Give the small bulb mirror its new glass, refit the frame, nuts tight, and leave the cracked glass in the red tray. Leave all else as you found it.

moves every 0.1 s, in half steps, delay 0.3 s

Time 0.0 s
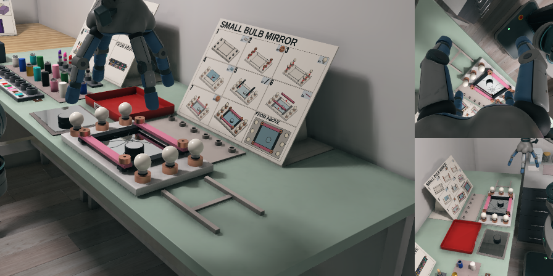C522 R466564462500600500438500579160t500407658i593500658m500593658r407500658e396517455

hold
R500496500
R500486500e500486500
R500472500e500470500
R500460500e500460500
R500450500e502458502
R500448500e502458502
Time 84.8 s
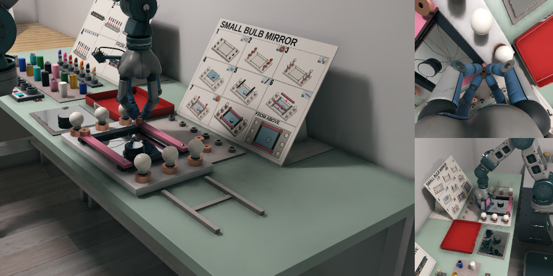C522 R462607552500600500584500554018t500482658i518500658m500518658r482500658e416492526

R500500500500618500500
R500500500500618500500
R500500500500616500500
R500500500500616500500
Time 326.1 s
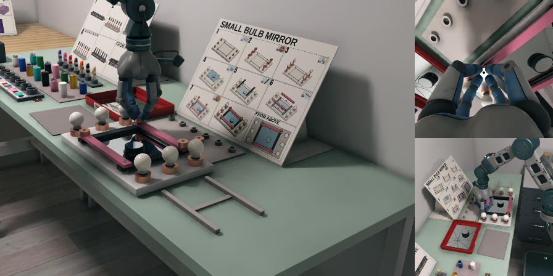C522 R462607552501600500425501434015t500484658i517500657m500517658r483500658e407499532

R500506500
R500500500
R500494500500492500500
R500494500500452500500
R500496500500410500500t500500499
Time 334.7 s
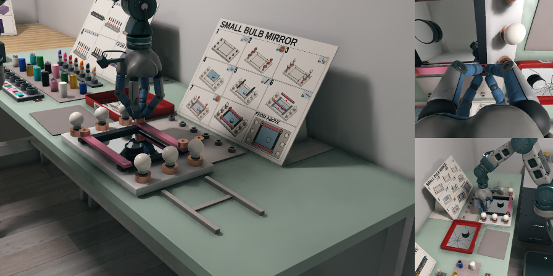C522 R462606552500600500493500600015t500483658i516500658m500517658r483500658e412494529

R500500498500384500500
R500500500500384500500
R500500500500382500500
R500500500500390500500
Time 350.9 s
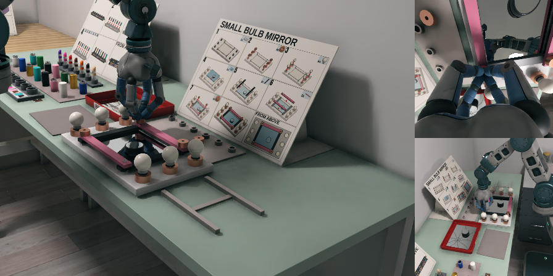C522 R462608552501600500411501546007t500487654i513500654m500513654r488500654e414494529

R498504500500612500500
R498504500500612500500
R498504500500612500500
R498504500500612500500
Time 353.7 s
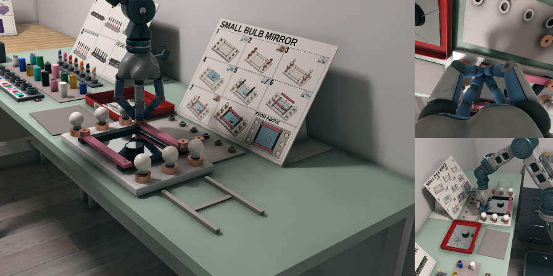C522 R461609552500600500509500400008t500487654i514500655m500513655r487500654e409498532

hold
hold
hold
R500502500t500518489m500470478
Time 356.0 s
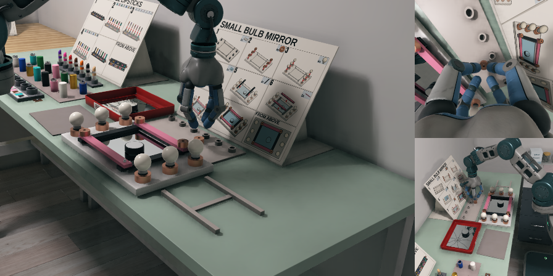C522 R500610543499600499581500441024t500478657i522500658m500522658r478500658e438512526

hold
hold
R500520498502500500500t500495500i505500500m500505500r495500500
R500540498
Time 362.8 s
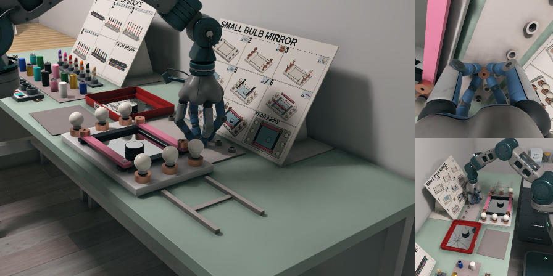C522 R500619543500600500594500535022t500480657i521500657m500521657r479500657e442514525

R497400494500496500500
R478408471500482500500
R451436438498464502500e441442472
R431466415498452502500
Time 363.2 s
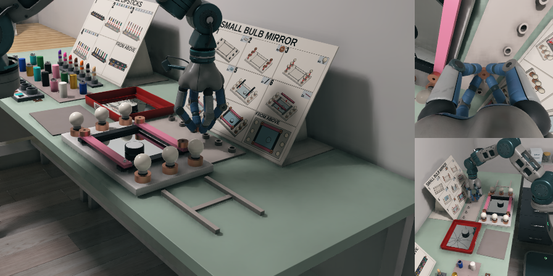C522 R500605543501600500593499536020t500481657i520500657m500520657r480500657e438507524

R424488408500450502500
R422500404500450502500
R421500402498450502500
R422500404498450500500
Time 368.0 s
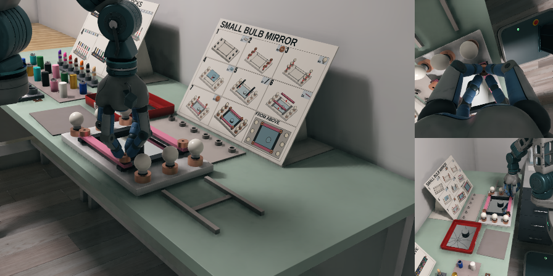C522 R461607492500600500411500546015t500483657i518500657m500517657r483500657e415486498

R500508500500616502500r500500501
R498508500500620502500t500499501i499500501
R500508500500620500500
R498508500500620500500
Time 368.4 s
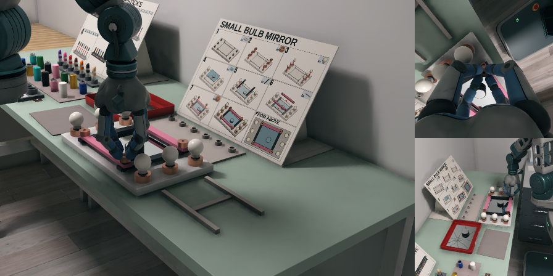C522 R461607492501600500440500580014t500484657i517500657m500517657r484500657e415487499

R500508500500620502500r499500500
R500508500500620502500t500499501m500499501
R500508500500618500500
R498508500500618500500
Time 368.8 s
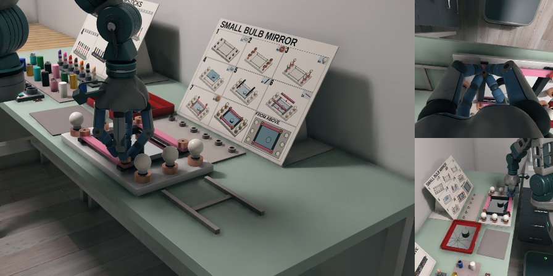C522 R461607492501600500523500597015t500484657i517500658m500517657r484500658e414487501

R498510500500620502500m500499500
R500510500500620502500
R498508500500620500500i500500499
R498510500500620500500m500499499
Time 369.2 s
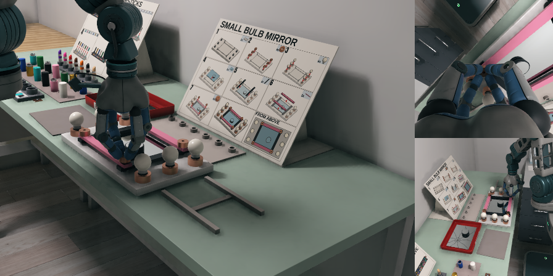C522 R461607492501600499589500545014t500484658i517500658m500517658r483500657e414488503

R498510500500620500500
R498508500500620500500i499500500
R498508500500620500500t500499500
R498508500500620500500
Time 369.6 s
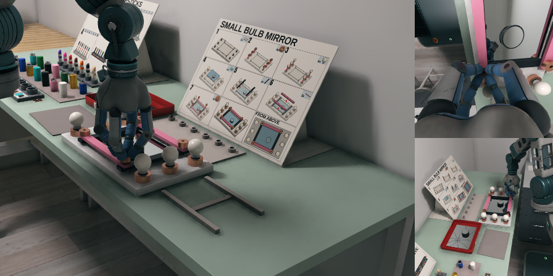C522 R461607492500600499592500460014t500483658i517500657m500517658r483500657e414489504

R498508500500620500500
R498508500500620500500r499500501
R498508500500618500500
R498508500500618500500
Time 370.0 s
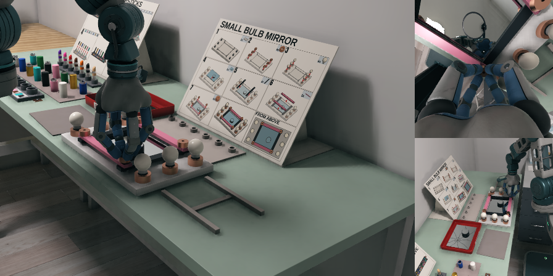C522 R461607492500600500528500404014t500483657i517500657m500517657r483500657e413489504

R500508500500620500500r500500501
R500508500500620500500
R500508500500620500500
R500508500500612500500
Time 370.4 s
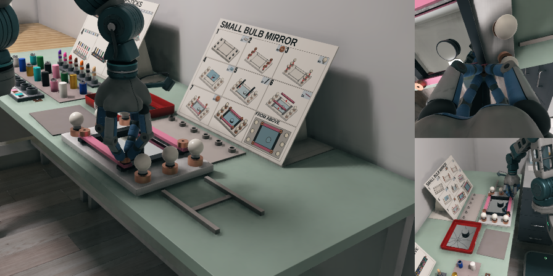C522 R461607492500600500445500417015t500483657i517500657m500517657r483500658e413490505

R500508500500572500500
Rt500499501
hold
hold
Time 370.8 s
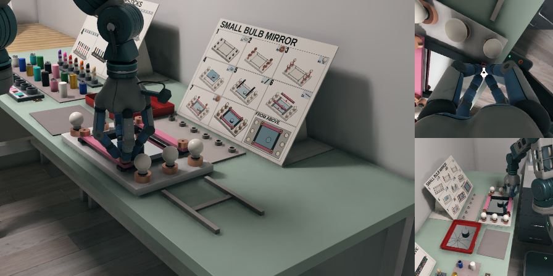C522 R461607492500600500402500483015t500483657i517500657m500517657r483500658e412490505

R500500500
R500494500500494500500r500500499
R500494500500454500500r500500499
R498496500500408500500t500501499e496500503
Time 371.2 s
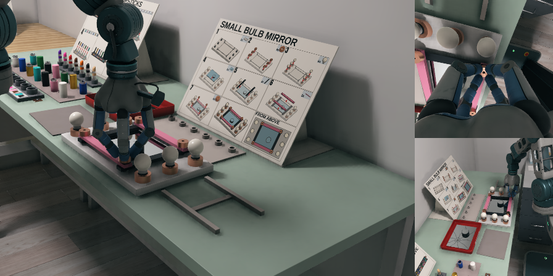C522 R461607492500600500401500487015t500483658i517500658m500517657r483500658e412490505

R500500500500386500500m500501500
R500500502500382500500i501500500
R500500500500382500500
R500500498500384500500
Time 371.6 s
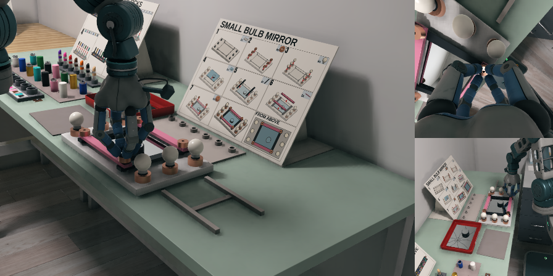C522 R461606492500600501423500437014t500483657i516500657m500516657r483500657e412490505

R500500500500384500500
R500500500500382500500
R500500500500382500500
R500500500500382500500
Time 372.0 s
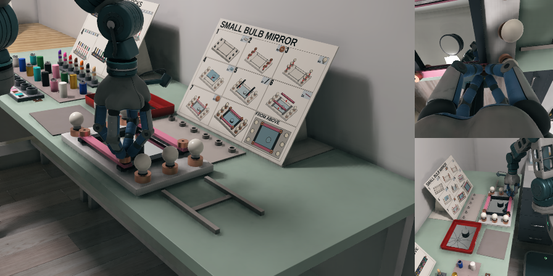C522 R461606492500600500499500400015t500483657i517500657m500517657r483500657e412489505

R500500500500382500500
R502500500500384500500
R500500500500384500500e500502500
R500500500500382500500
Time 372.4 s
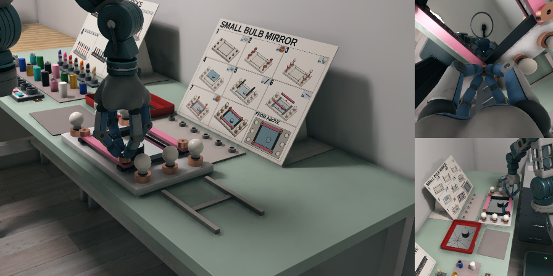C522 R461606493500600500576500435015t500483657i517500657m500517657r483500657e413488504

R498500500500382500500
R500500498500382500500
R500502500500382500500
R500500502500382500500
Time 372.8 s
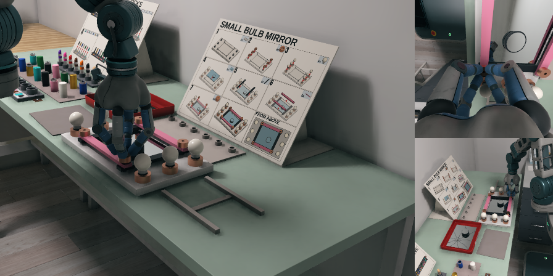C522 R461606493500600500599500517015t500483657i517500657m500517657r483500657e413488503

R500500500498384500500
R500500498498384500500
R500500500500382500500
R500500500500382500500
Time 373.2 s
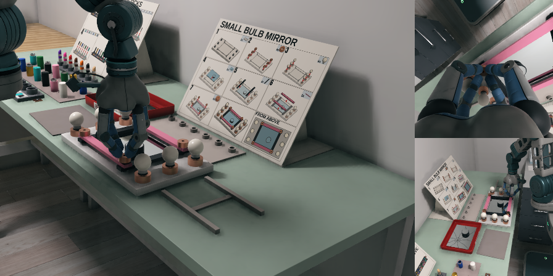C522 R461606493500600500550500587015t500483657i517500657m500517657r483500657e413487502

R500500500500384500500e503498495
R500500500500384500500
R500500500500382500500
R500502498500390500500
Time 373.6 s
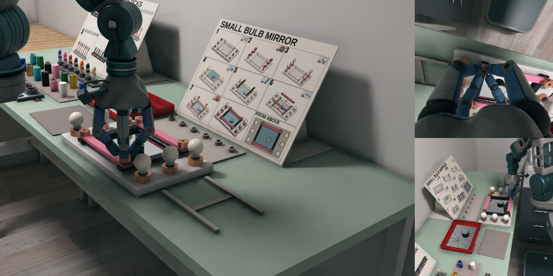C522 R461606492500600500466500594015t500483657i517500657m500517657r483500657e414487500

R500508500500432500500
R500514502500482500500
R500510500500544500500
R500508500500594500500
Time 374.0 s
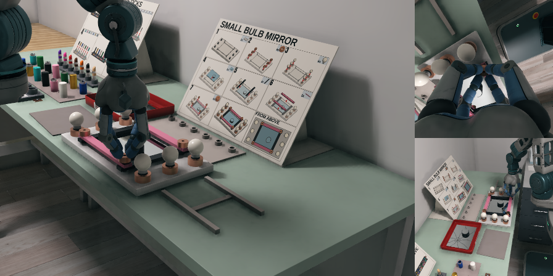C522 R461607492500600500412500547015t500484657i517500657m500517657r483500657e415486498

R500508500500616500500t500499501m500499500
R500506500500620500500r500500501
R500506500500620502500i499500500
R500508500500620502500r499500501
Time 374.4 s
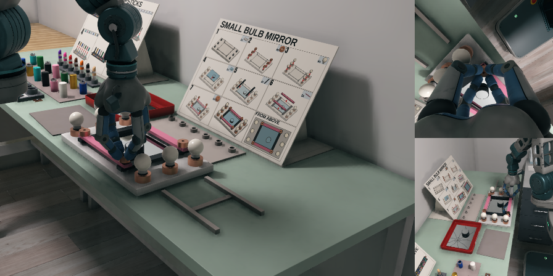C522 R461608492501600500448500586014t500484657i517500657m500517657r484500657e415487500

R500508500500622500500t500499501r499500501
R498508500500622500500
R498508500500620500500
R500508500500620500500
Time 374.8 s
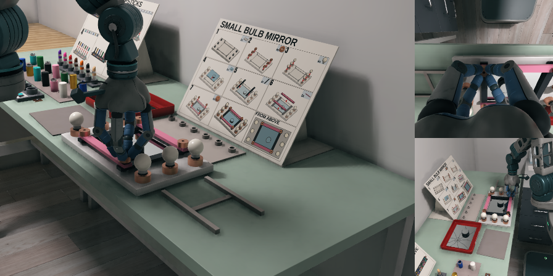C522 R461607492500600500533500594014t500484657i517500657m500517657r484500657e415487501

R500508500500620500500t500498501i499500501
R498508500502620500500
R498508500502620500500
R498508500502620502500e501510506
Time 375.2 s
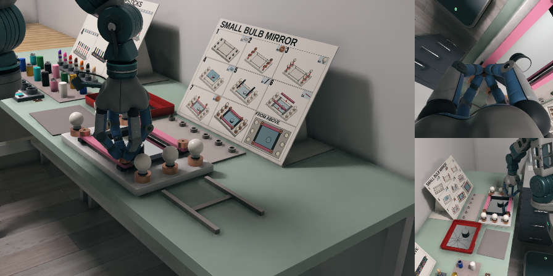C522 R461607492501600499594500535014t500484658i517500658m500517657r484500658e414488503

R498508500500620502500m500499500
R498508500500620500500i500500499
R498508500500620500500
R498508500500622500500
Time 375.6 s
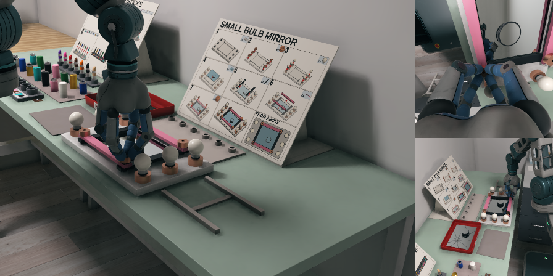C522 R461607493500600500587500451015t500483658i517500658m500517658r483500658e414489504

R498508500500622500500t500499500m500499500r499500500
R498508500500620500500
R498508500500620500500
R498508500500620500500
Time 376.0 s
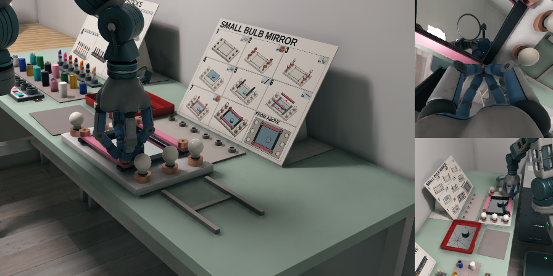C522 R461608492500600500518500402015t500483658i517500657m500517658r483500658e413490505

R498508500502620500500i499500500m500499500
R500508502500620500500
R500508502500620500500
R500508500500612500500
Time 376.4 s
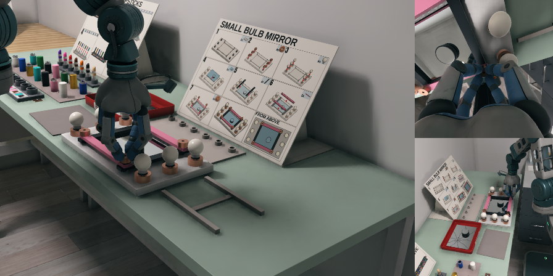C522 R461608492500600500436500423015t500483657i517500657m500517658r483500657e413490505

R500508500500572500500
R500508500500528500500
hold
hold
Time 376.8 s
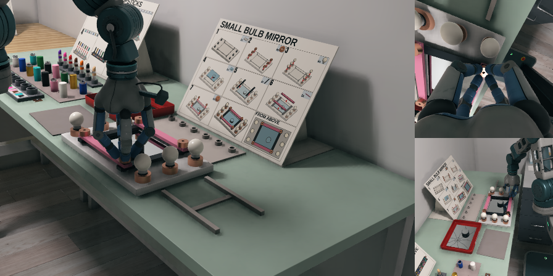C522 R461608492500600500401500485015t500483657i517500657m500517658r483500657e412491505

R500500502
R500492502500494502500t500500501
R500494500500454502500m500499499r500500501
R500496500500408500500t500501500
R500500500500386500500m500501500r501500500
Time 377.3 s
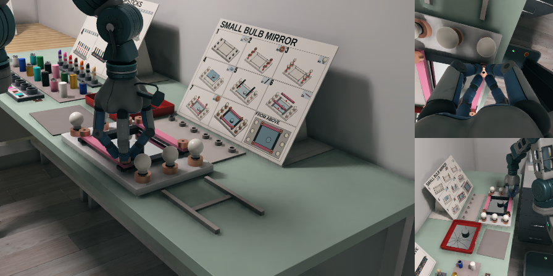C522 R461607492500600500401500487015t500483658i517500658m500517658r483500657e412490505

R500500500500384500500
R500500500500384500500i501500500
R500500498500382500500e498504502
R500500500500382500500
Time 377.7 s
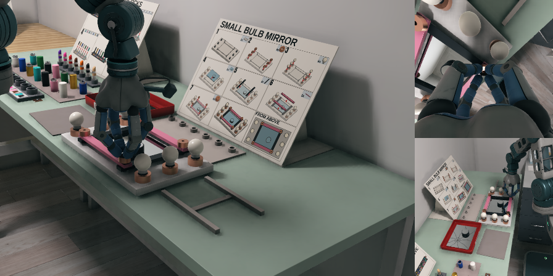C522 R461607493500600500430500429014t500483658i516500657m500516657r483500658e412490505

R498500500500382500500
R500500498500382500500
R502500500500382502500
R502500500500384500500
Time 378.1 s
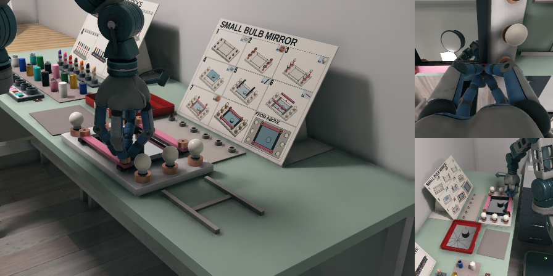C522 R461606493500600500510500400014t500483658i517500657m500517657r483500658e412490505

R500500500500384500500
R498500500500382500500
R500500500500382502500
R500500500500382502500
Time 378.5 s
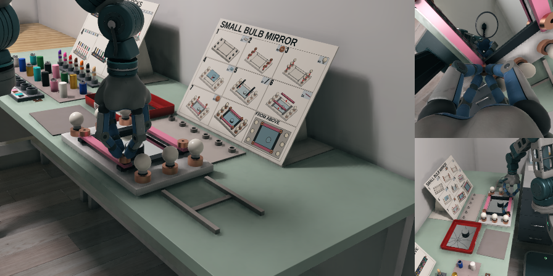C522 R461607492500600500583499444014t500483658i517500657m500517657r483500658e412489504

R500500500500382500500
R500500500500382500500
R500500500500384500500
R502500500500384500500
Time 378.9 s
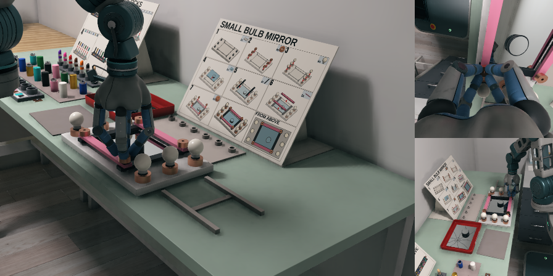C522 R461606492500600500596500528014t500483658i517500657m500517657r483500658e413488503

R500500500500382500500
R500500500500382500500
R500500500500384500500
R500500500500384500500e502500498
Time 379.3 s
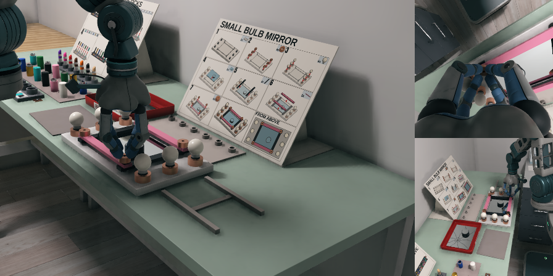C522 R461606492500600500540500591014t500483658i517500657m500517657r483500658e414487502

R500500500500382500500
R498500500500382500500
R500502498500390500500
R500508500500432500500
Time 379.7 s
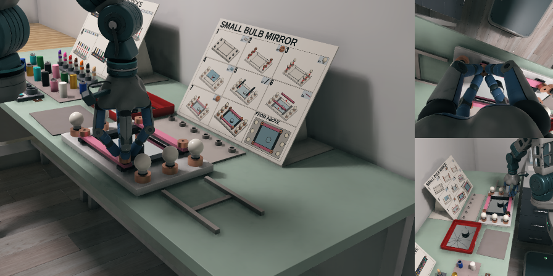C522 R461606492500600500456500590014t500483658i517500657m500517657r483500658e414487500

R500514502500482500500
R500510500500544500500
R498508500500594500500
R498508500500616500500
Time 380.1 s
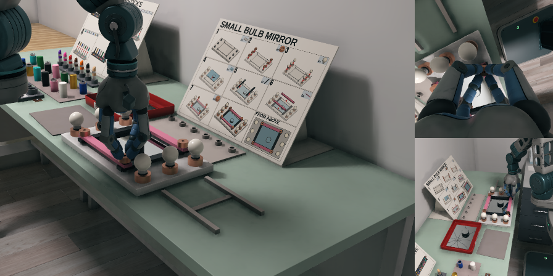C522 R461607492500600500412500547014t500483658i517500657m500517657r484500658e416487499

R498508500500620500500r499500500
R500508500500620502500i499500500
R500508500500620502500
R500508500500620500500
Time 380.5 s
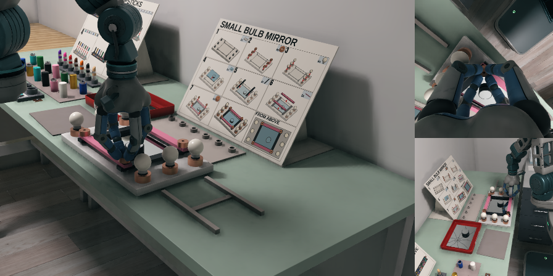C522 R461608492501600500458500591014t500484658i517500657m500517657r484500657e415487500

R498508500500622500500
R500508500500622500500t500499499
R500508500500620502500
R500508500500620502500t500499500i500500501
